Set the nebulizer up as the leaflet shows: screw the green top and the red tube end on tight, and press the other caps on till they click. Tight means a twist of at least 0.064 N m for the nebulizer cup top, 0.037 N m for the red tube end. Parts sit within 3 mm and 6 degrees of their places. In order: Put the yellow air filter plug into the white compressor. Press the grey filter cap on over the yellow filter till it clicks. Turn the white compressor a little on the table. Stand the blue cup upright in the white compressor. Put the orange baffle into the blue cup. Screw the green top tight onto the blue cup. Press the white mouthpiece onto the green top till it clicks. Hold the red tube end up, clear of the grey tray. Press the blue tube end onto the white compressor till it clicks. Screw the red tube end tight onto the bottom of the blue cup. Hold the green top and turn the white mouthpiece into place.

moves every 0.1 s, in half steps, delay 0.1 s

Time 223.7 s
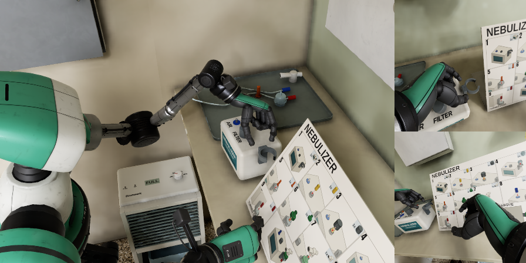C539 R514684389515551585598479496028t515517625i515576625m506544574r490540566l479539560e440683278 L532683455512586450403500476025t515481625i515425626m507457574r490460566l479461559e444701494

L499522496
L499512497
L500504500
L500500500
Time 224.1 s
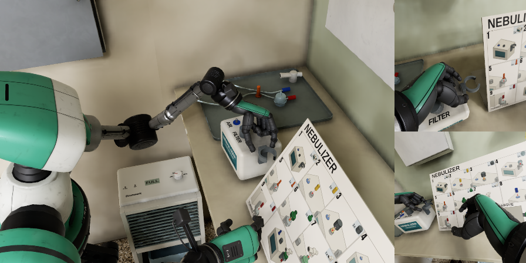C539 R514684389515551585598479496028t515517625i515576625m506544574r490540566l479539560e440683278 L533688455512586450403500476025t515481625i515425626m507457574r490460566l479461559e443703494

Lt500494500i500506500
hold
Li500506500
Lt500495500i500506500
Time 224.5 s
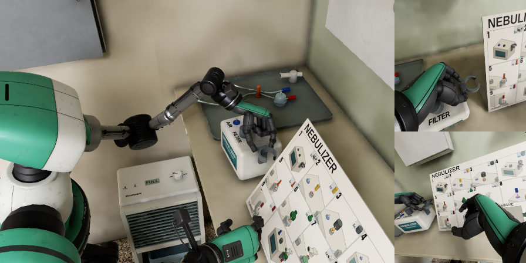C539 R514684389515551585598479496028t515517625i515576625m506544574r490540566l479539560e440683278 L533688455512586450403500476018t515476625i515430626m507457574r490460566l479461559e443703494

Lt500495500i500506500
Lt500495500i500507500
Lt500495500i500502500
Lt500498499i500504499
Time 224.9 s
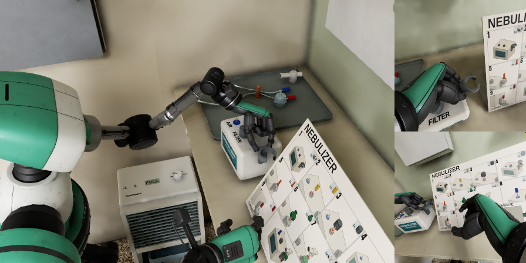C539 R514684389515551585598479496028t515517625i515576625m506544574r490540566l479539560e440683278 L533688455512586450403500476011t515472625i515435626m507457574r490460566l479461559e443703494

Lt501486496i502516495m500500498r500500499l500500499
Lt503474490i505528488m500500497r500500497l501500497
Lt504465485i507535483m500500497
Lm500500497r500500497l501499497
Li507534483m500500497r500500497l501500498
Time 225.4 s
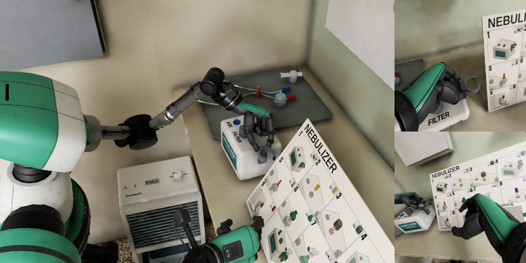C539 R514684389515551585598479496028t515517625i515576625m506544574r490540566l479539560e440683278 L533688455512586450403500476008t515470624i515438625m507457571r490460563l479461557e443703494

Lm500500497l500500498
Lm500500497r500500497l500500498
hold
Lm500500497r500499497l500499498
hold
Lm500500497l500499498
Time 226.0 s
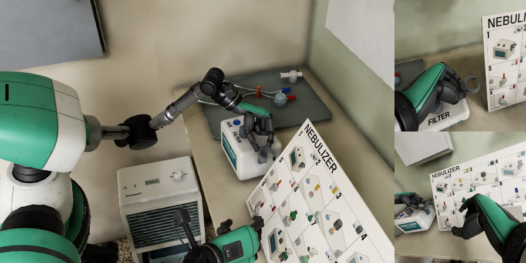C539 R514684389515551585598479496028t515517625i515576625m506544574r490540566l479539560e440683278 L533688455512586450403500476008t515470624i515438625m507456566r490459558l479460553e443703494

L499498502r499499498
hold
Lm500499499r499499499l500499499
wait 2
L491496501500506500500
